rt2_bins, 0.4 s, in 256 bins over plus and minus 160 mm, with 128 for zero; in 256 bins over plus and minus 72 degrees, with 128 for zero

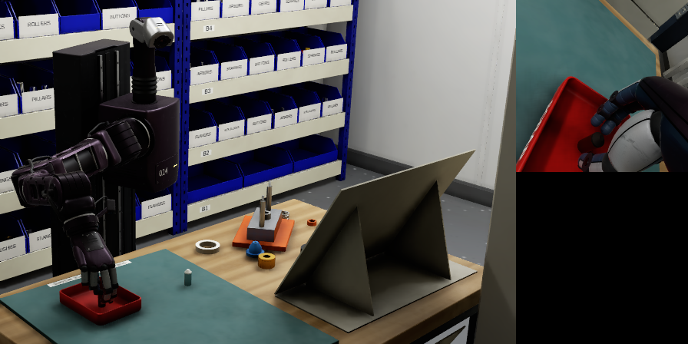R 357 -667 38, 0 0 -100, 86 -51 0, 28, tips 13 19 105, 20 60 106, 5 59 105, -8 34 51, -18 33 47. Base. Camera 1176 -1876 759, -37 87 -31, 91 40 4

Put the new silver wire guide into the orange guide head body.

0 128 128 135 128 128 131 169 128 128 128 128 127 128 128 128 128 128 128 131 128 128 130 128 128 128
